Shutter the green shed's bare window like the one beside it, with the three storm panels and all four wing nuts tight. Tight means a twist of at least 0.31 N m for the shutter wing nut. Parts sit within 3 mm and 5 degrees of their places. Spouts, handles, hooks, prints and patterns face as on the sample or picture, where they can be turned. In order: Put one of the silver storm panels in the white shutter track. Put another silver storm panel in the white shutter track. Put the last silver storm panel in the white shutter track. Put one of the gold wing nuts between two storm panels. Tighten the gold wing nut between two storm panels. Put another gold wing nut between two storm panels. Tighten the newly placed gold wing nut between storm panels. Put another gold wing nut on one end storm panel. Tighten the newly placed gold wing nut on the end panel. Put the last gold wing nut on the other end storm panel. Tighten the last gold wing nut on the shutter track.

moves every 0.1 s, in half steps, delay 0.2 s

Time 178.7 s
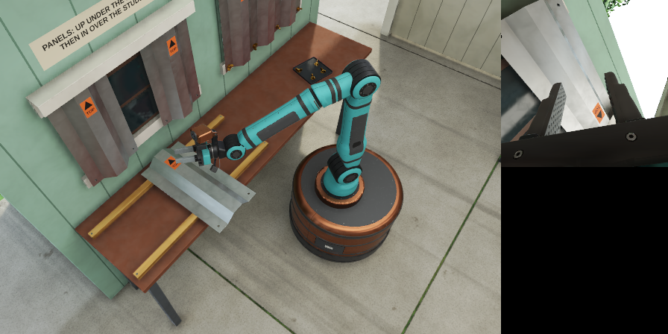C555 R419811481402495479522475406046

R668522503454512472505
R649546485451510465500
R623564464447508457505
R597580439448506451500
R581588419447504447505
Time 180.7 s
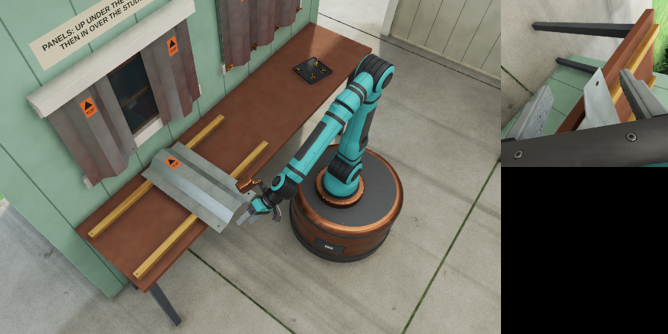C555 R482863433432566469449426457077

hold
R497500502500500500481
R484514505502496503500
R466530511505490506460
R445550517509486508473
R431560522510482510489
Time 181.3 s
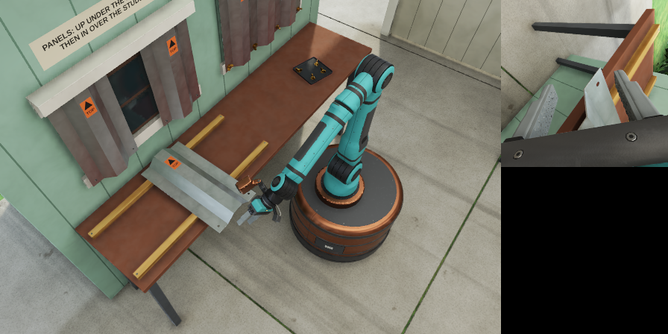C555 R481864433431566468449426457058

R432552526509486508500
R439538529505490506500
R450520527
R459510526
hold
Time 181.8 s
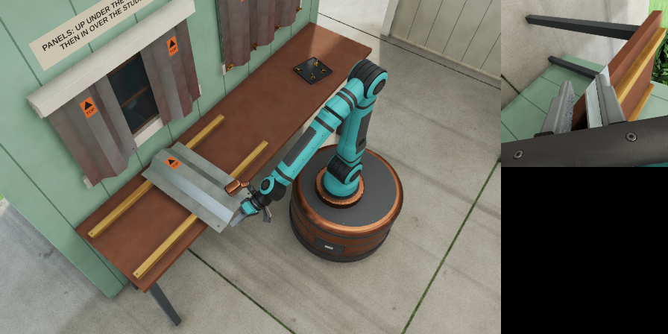C555 R470874437431564466457426448026

R486498511
hold
hold
R500498503500500500474
hold
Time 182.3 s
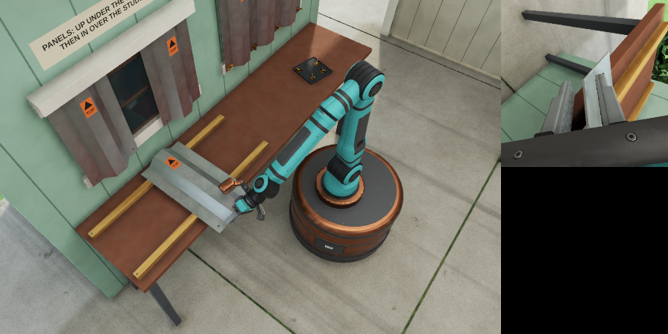C555 R464875440431563465458426448026

hold
hold
hold
hold
R520498487
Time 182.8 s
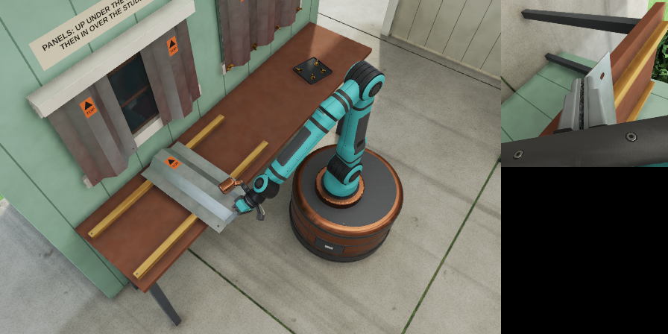C555 R464875440431563465458426448002

R540498470500498500500
R567504449502498503500
R582514436505498506500
R588532434512498513500
R583552437517500520500
R562572453523496528500
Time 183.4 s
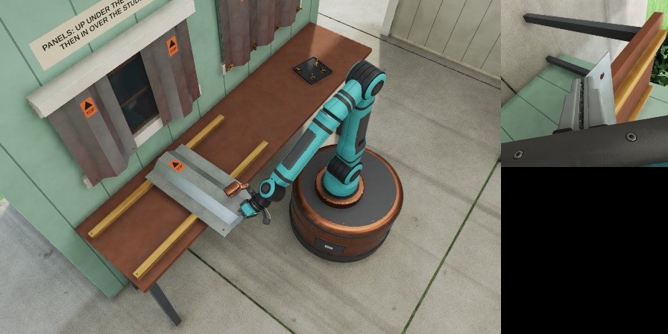C555 R471876435430563466459425447002

R534588472528496534500
R508596491531494537500
R491596504533494537500
R481592514532494539500
R474586519532496539500
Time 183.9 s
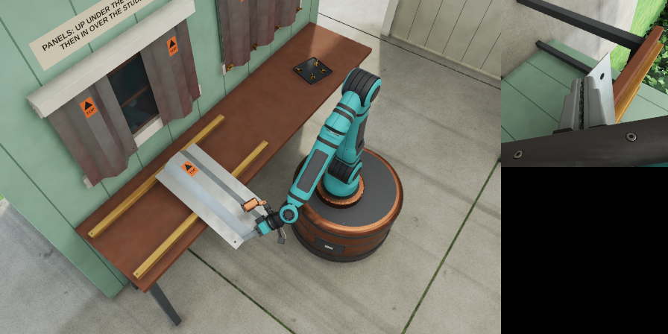C555 R482889427418552476472428436002

R470578523533496537500
R468570527535496539500
R463564531535496539500
R460560533535494539500
R455556534535494539500
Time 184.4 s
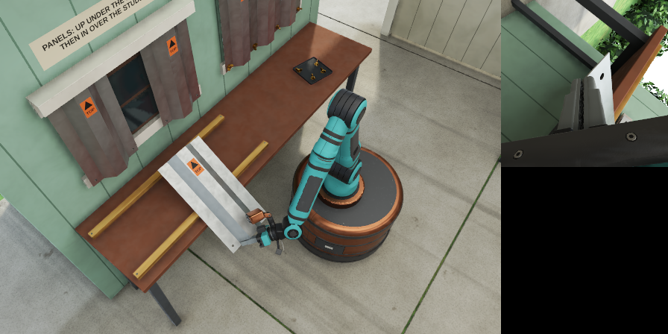C555 R477906431406530486492440421002

R453556538538496537500
R451548537536496538500
R447544543536498538500
R445536544536498538500
R442526546536498538500
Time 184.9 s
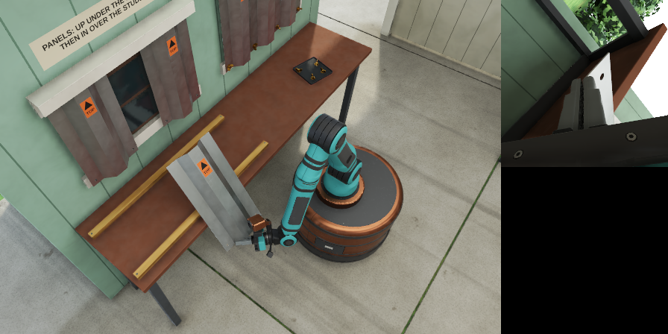C555 R468917437401505490507459409002

R441504547535498536500
R439476549535498536500
R443432548530500533500
R453394541526500531500
R472364526520500523500
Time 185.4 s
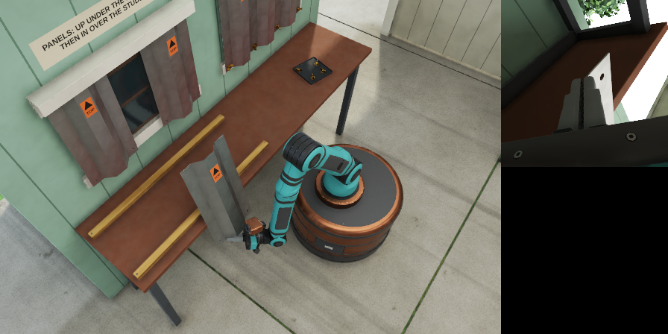C555 R458920445402484488515481403002

R494348509515500516500
R515342494508500511500
R527342482504500509500
R528342481
R522340486
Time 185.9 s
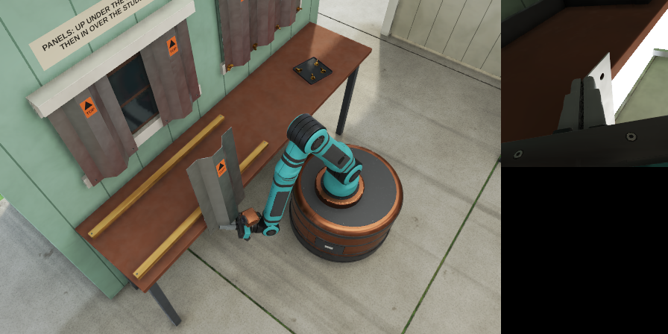C555 R453898449405472485517497401002

R515338494501500504500
R507336500
R501336504
R494338509
R478342521
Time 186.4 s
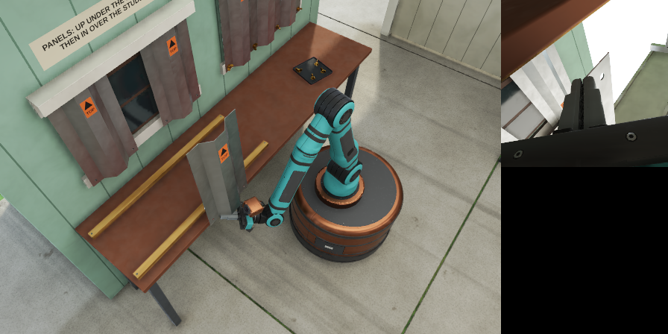C555 R457869446405472484517498401002

R461350535
R435374554
R414400572
R397434586
R385460594
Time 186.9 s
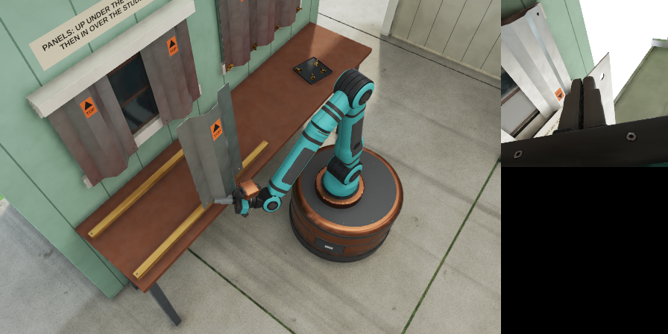C555 R452840450405472484517498401002

R381482598
R379494599
R381504598498502501500
R385512594497502500500
R390522590498502497500
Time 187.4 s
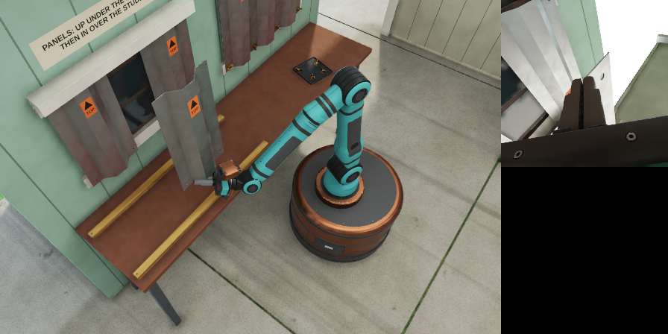C555 R431832467406470484517498402002

R395532587498502497500
R400536583498502497500
R405540579496500495500
R410540573497500492500
R418534567496500491500
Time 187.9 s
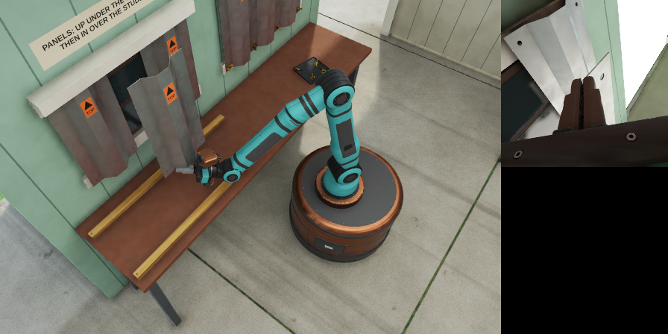C555 R408838485405471485517495402002

R427530560495502494500
R435526554494502492500
R444522545494500492500
R455512539494500492500
R463506531
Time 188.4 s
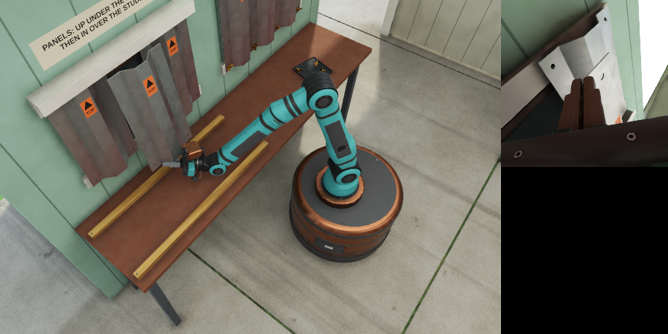C555 R394845496404476486516490402002

R472502523498502497500
R484496515
hold
R497496502502500496500
hold
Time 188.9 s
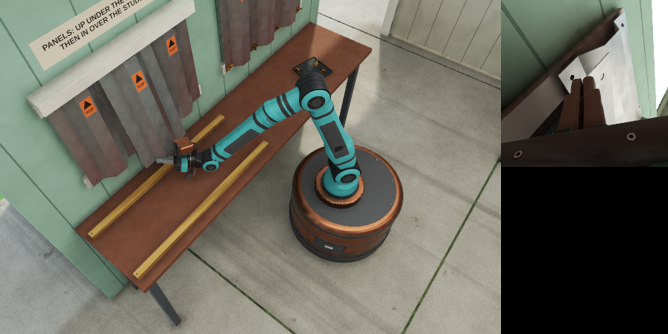C555 R386847503403479487516486402002

hold
hold
R492484506503500498500
R480474513504500499500
R467464523507500502500
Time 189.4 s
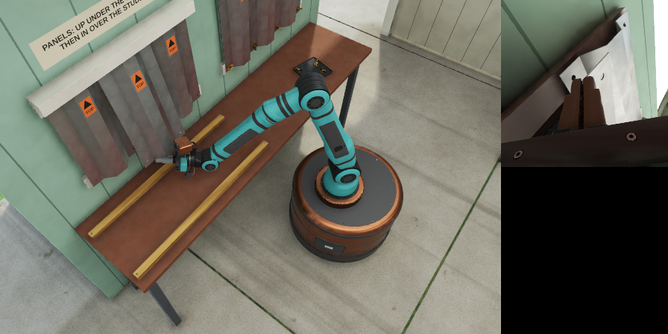C555 R386847503403479487516486402002

R459462529509500506500
R454464535510500507500
R452472536510500510500
R455480537510500510500
R460488533507500510500
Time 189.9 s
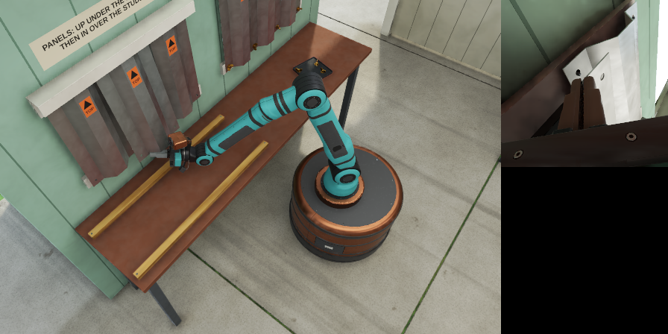C555 R379842508404476486516492402002

R472494523
R484494512
R495494506502500499500
hold
hold
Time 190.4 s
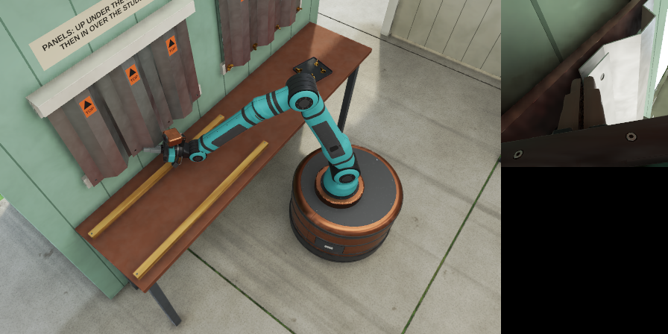C555 R373840513405472485517497401002

R502496499
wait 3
R502496496
hold
hold
R500496500502500499500
R498496504503500500500
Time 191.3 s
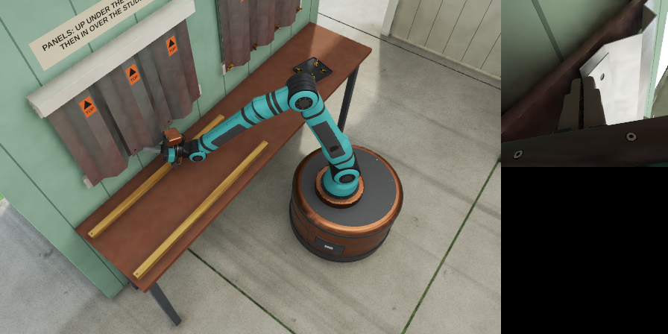C555 R372840513405472485516497401002

R493496508
R492496509502500503500
R490496507
R490494507
R490496507501500502500
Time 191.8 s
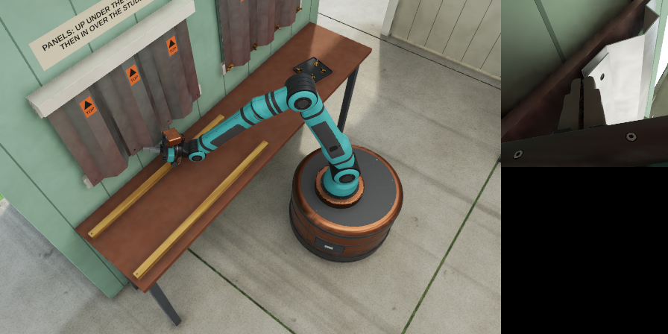C555 R372840514406471485516498401002

R492498506504500502500
R494500505
hold
hold
hold
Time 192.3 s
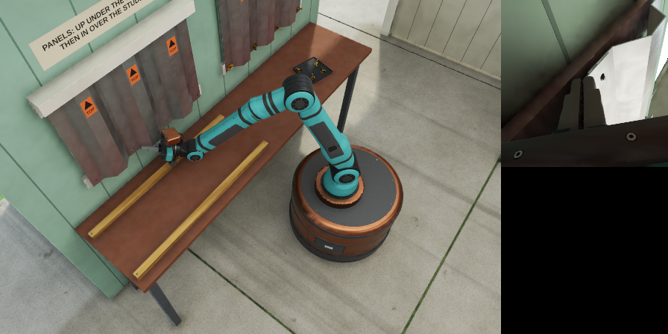C555 R370841515406469484517499401002

R500498500
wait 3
R503498500
hold
R503500500501500502510
R503500500501500502507
hold
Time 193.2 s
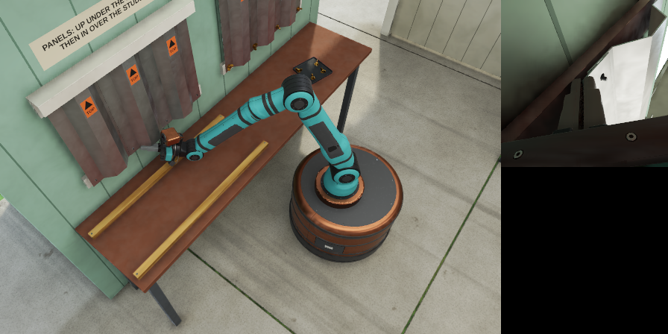C555 R369841515406468484517500401002

R501498502500500500500
R502500499
R502506499501500492500
R507514500504500482500
R521520502505500476500
R541522504505500474500
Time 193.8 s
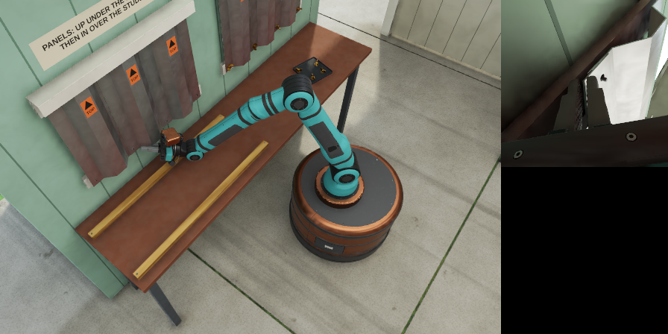C555 R369842515406471484517500401008

R563516507505500474500
R580516510506500471500
R596512511505500476500
R607506512503498480506
R611492511502494486500
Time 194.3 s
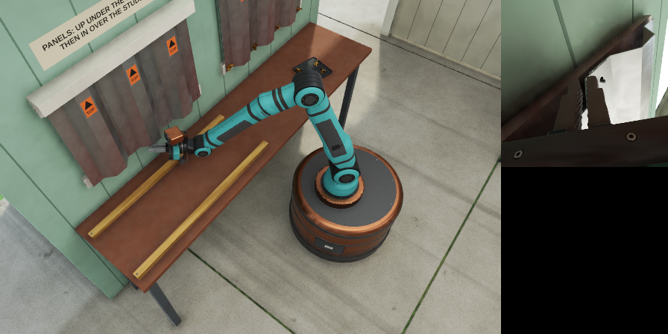C555 R378846517402487483517500401008

R613474510502490489515
R607452509503482490500
R602436508503476490506
R586436508504474492500
R568444507502478493500
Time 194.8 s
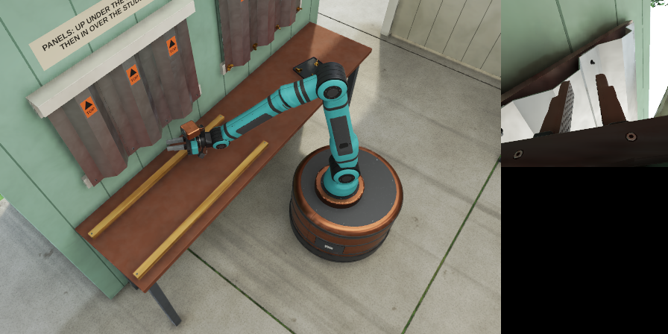C555 R399842519403496478522500403033

R544464502
R524480502500492497500
R512490499
hold
hold
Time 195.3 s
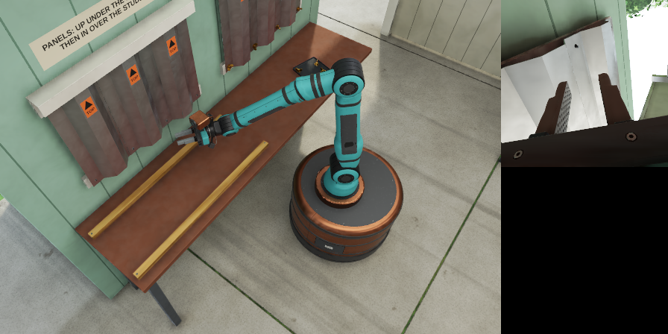C555 R409834520406500466534500406033

hold
R508494511500502500500
R513490528502506499500
R529480561505514496500
R541470591506522495500
R560462625507530492500
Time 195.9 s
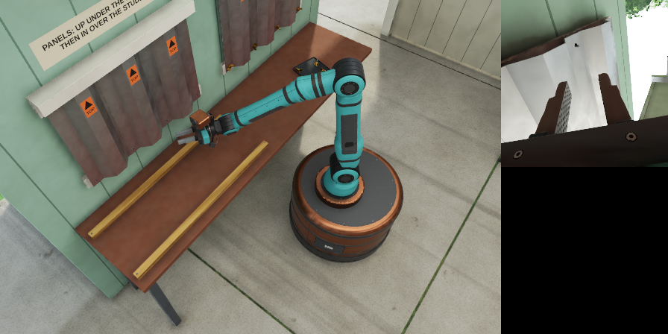C555 R410834521406500467533500406033

R574458647508536491500
R586460661509540488500
R594462665508542487500
R601464664506544485500
R609468664506544485500
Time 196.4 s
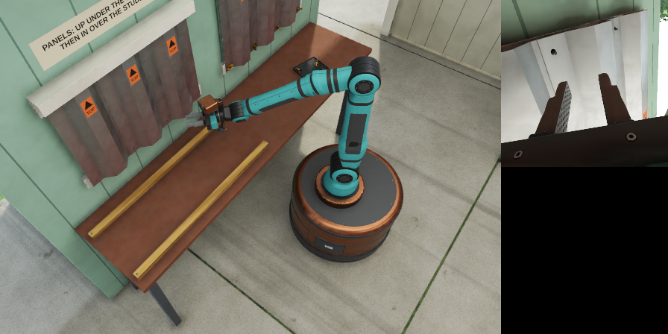C555 R420828543401506484516503401033

R614472662505544484500
R620476660504544482497
R627482655503546480500
R634488652502546479500
R639494648499548476500
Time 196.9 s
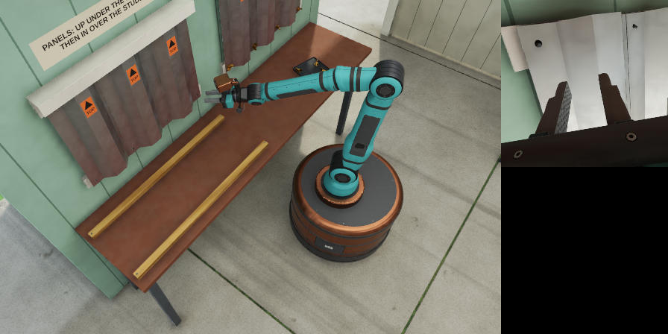C555 R440822574402515512489507401030

R644502644496546475500
R649510641494546472500
R655518636491546472500
R660528632489546468500
R665536626485546466497
